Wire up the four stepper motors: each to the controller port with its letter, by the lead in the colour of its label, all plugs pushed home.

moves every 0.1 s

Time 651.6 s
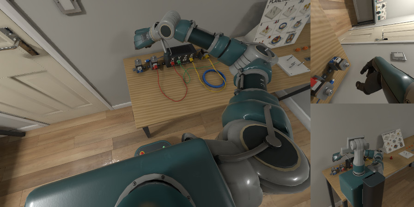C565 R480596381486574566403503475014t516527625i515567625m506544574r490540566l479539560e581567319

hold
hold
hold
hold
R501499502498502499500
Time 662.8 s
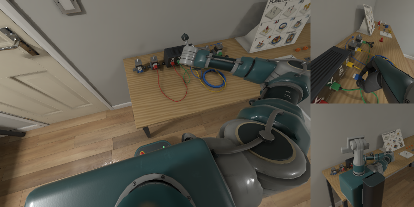C565 R553622374488590542596499528005t516532624i516558625m507545563r490543556l479542551e602566301

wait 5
R500498499
hold
hold
R499499499
hold
hold
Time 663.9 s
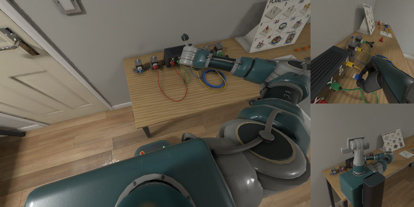C565 R553623375488590542596500528005t516532624i516558625m507545563r490543556l479542551e601566301

R498502506
R496505513500499499500
R494508519500498498500e489502512
R493509520500498497500
R494506518
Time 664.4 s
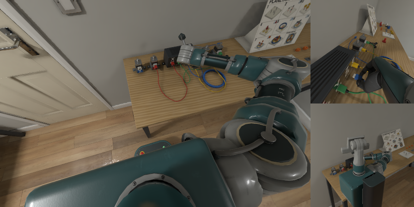C565 R552625381489590542596498529005t516532624i516558625m507545563r490543556l479542551e597567306

R496503512t500508498
R498499506
R498498501501499500500
hold
hold
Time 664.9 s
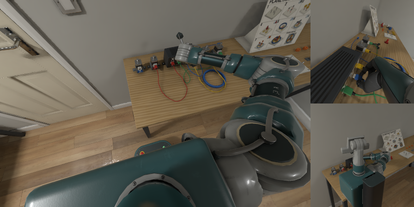C565 R550626385490590542595497530005t516532624i516558625m507545563r490543556l479542551e595568307

R500500499
R500500500
R499499502
R498499503
R498499503
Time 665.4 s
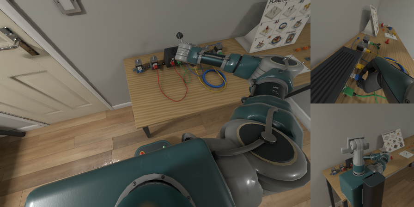C565 R550626386490590542595497531005t516532624i516558625m507545563r490543556l479542551e595568308

R498499503
R498499504
Rt502509497i501491497
Rt503511497i501489497
R498499502t504513496i502487495
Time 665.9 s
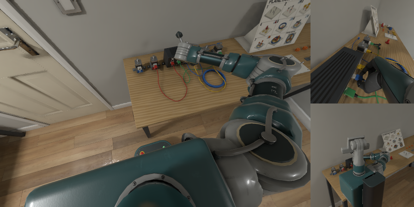C565 R550626388490590542595497531005t514532624i516558625m507545563r490543556l479542551e594569309

Rt504515496i502485495
Rt505517495i503484494
Rt505521492i504480491
R497499502t505523492i504477490
R496499503i503476489
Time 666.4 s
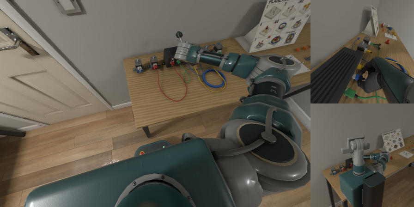C565 R550626388490590542595497530003t514534624i520558626m507545563r490543556l479542551e593569309

R494499505i501475488
R494499506t507521492
R494500507t509522492i505477490
R494499508
R494500509
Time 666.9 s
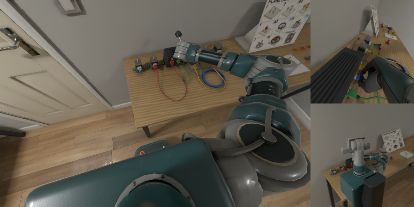C565 R549626390490591541595496530003t512534623i516559625m507545563r490543556l479542551e592569311

R494500509t506522491i505476489
R494500509
hold
R498499500501500500500
R500500496
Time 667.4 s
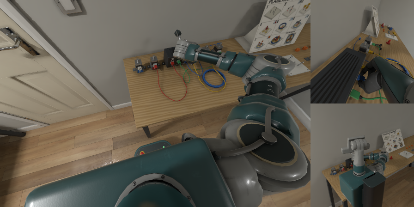C565 R549626391490590542595496530003t512534623i516558625m507545563r490543556l479542551e591570311

R500500496
hold
hold
R499499497t501512497i502488496
R499499496t499500500i500499500
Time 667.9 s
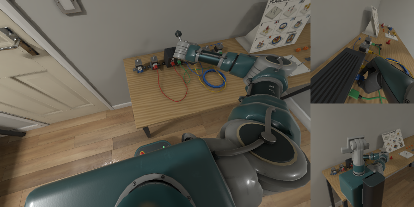C565 R549626389490590542595496530003t514533624i516558625m507545563r490543556l479542551e592569309

R500499496t500499500i500501500
R500499496t500499500i500501500
R500497496t500499499i500501499
R500495497t500498499i500502499
R500492498t500494500i499507500m500498503r500498503l500498502
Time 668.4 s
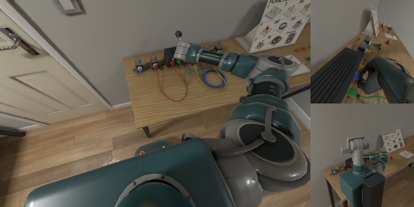C565 R549626388490590542595496530008t514530623i516561625m507545563r490543556l479542551e593569309

R500487497m500499504r500499503l501497503
R501478493t501498501m500499507r500498507l500498505
R503469488i500501500m500501505r500499505
R504462484m500500503r500500504e512484492
R503457483m500500502r500500502l501500502e513482491
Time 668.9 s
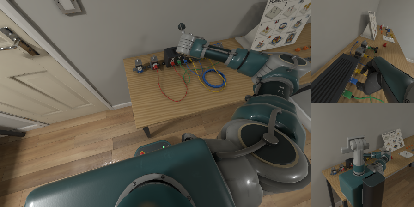C565 R550614384490590542595496530014t514526624i515568625m507544570r490541563l478539556e597565306

R503458483m500500502r500500502e511483492
R503463485m500500502l500500502
R503472488m499500502r500499501l500500502
R501480492m499500502
R500489495m500500502
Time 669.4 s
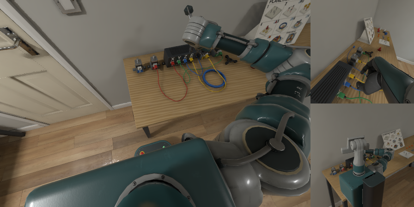C565 R552598378490590542595496530014t514527624i515568625m506543572r490540566l479539559e601558303

hold
Rm500500501
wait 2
B500498500
B500494500
B500487500
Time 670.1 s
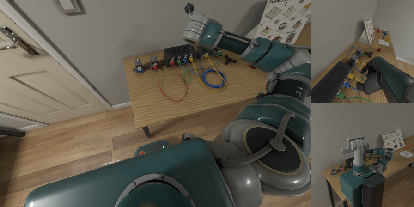C565 R552596377490590542595496530014t514527624i515568625m506543574r490540566l479539560e602558303

B500479500
B500472500
B500466500
B500461500
B499457500
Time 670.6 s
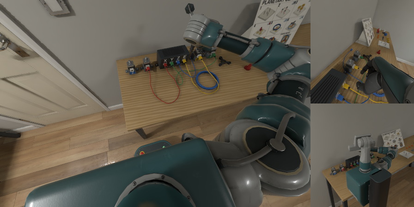C565 R553596378490590542595496530014t514527624i515568625m506543574r490540566l479539560e602558303

R499499499 B499453500
B500450500
B500448499
B500448499
B500448500
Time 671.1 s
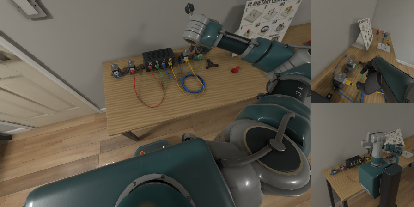C565 R553596378490590542595496530014t514527624i515568625m506543574r490540566l479539560e601558303

B500449500
B500451500
B500454500
B500458500
B500463500
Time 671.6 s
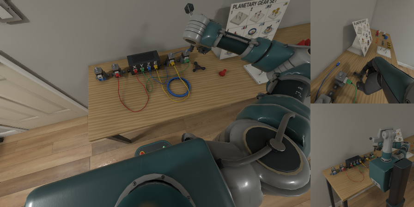C565 R552596377490590542595496530014t514527624i515568625m506543574r490540566l479539560e601558303

B500469500
B500475500
B500481500
B500488500
hold
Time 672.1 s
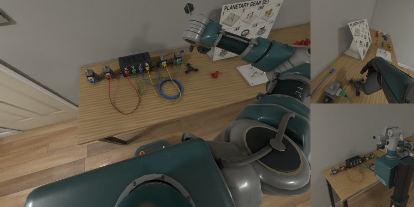C565 R552596377490590542595496530014t514527624i515568625m506543574r490540566l479539560e601558303

hold
hold
hold
hold
hold
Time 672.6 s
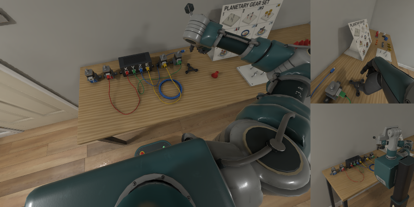C565 R552596378490590542595496530014t514527624i515568625m506543574r490540566l479539560e601558303

hold
hold
R499499502499497500500
R500499507497493499500
R501498512495489498500
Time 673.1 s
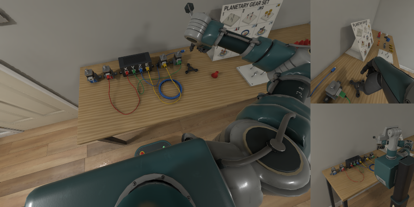C565 R553596379489591540594496534014t514527624i515568625m506543574r490540566l479539560e602558303

R500498515494486497500
R499498517493484497500
R499499517493482497500
R499499517493482496500
R500499516494482495500
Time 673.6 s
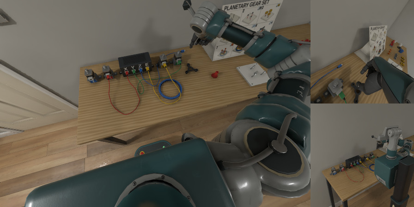C565 R552596387486596524580497559014t514527624i515568625m506543574r490540566l479539560e601557304

R499498515494482495500
R499498515494482495500
R498498515494483494500
R498499514495483493500
R499500513496482493500
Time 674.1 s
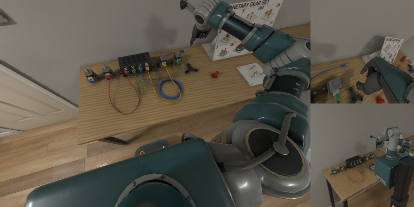C565 R552596395492599508555498583014t514527624i515568625m506543574r490540566l479539560e598556307

R499499513496482493500e494494507
R499499514496482493500e494495506
R498498514497483493500
R497500513497483492500
R498500512498482491500
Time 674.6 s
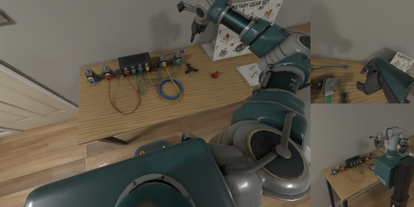C565 R552596403504600501527498596014t514527624i515568625m506543574r490540566l479539560e594555310

R498499512498482492500
R498500512499482492500
R498501512499483492500
R498502512500483491500
R498502512500482491500
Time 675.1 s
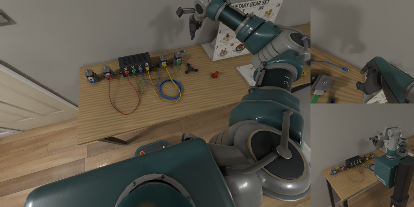C565 R552597410519598502496499600014t514527624i515568625m506543574r490540566l479539560e590555314

R498503512501482492500
R498505511502482492500
R498506510502483492500
R498508509502483492500
R498509509503482492500e496500504
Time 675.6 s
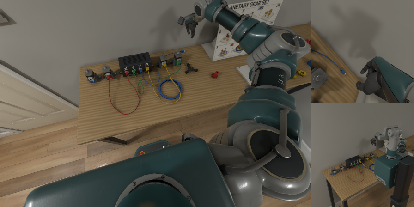C565 R552600416531595512465500594014t514527624i515568625m506543574r490540566l479539560e588556316

R498511508504482492500e498501502
R498511507504483492500e498505501
R498514506505483492500e499509500
R498516505505482493500
R499520504505483494500
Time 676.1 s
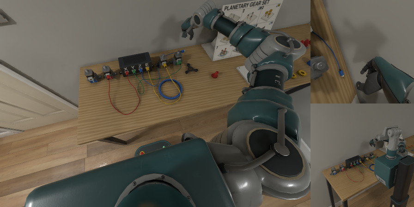C565 R551608421537588529438500578014t514527624i515568625m506543574r490540566l479539560e588558316

R499525504504486495500
R498535506503491497500
R497542507
R497539505
R498527503
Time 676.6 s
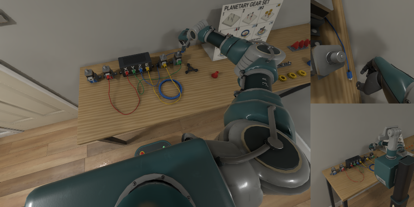C565 R550626425536586536430500571014t514527624i515568625m506543574r490540566l479539560e584566317

R499512500
R499503499
hold
hold
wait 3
R498499497
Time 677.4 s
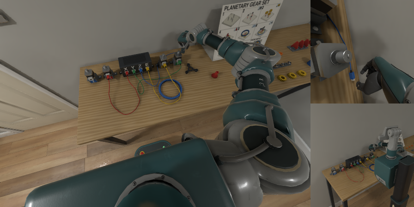C565 R550628425536586536430500571014t514527624i515568625m506543574r490540566l479539560e582567317

hold
R499499498
hold
hold
R497500496502498501500
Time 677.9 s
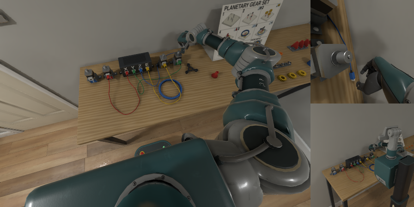C565 R550628425536586536430500571014t514527624i515568625m506543574r490540566l479539560e582567317

R495502494504495502500
R494505491506491503500
R492506491508489505500e511503492
R493508491507489505500e509503493
R495508494506491505500
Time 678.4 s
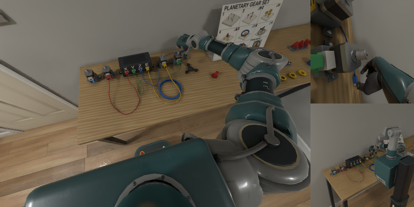C565 R547630423526584548422490561014t514527624i515568625m506543574r490540566l479539560e588569314

R496510496
R498510498
R497507500
R497502503501500500500
R496498504
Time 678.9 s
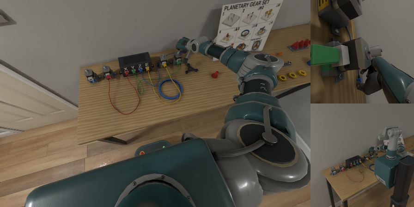C565 R545635423520583552418485556014t514527624i515568625m506543574r490540566l479539560e587571314

R497496504
R497494505
R497494505
R496494505
R497496504
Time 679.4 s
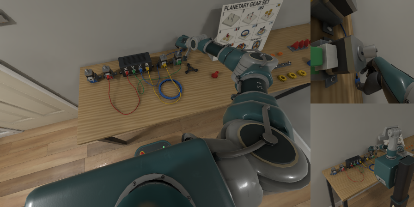C565 R544633427520583553418484556014t515527624i515568625m506543574r490540566l479539560e584571316

R499496502499502499500
R501497499498505498500
R502496498496508496500
R503496498495510495500
R504495500495511495500
